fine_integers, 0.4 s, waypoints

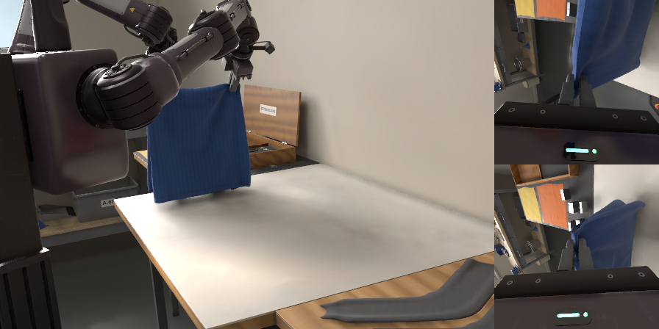R 680 141 1155, 24 60 -77, -28 -71 -64, 6. L 459 229 1155, 24 59 -77, -29 -71 -64, 8. Base. Camera -507 -1123 1307, 68 70 -22, 70 -71 -8
68017,14122,115457,-24090,4585,-1705,593,45906,22873,115535,-24053,4740,-1702,765,0,0,0

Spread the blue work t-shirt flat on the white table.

67960,14042,115404,-24073,4581,-1714,426,45899,22821,115540,-24035,4736,-1708,643,1,5,2
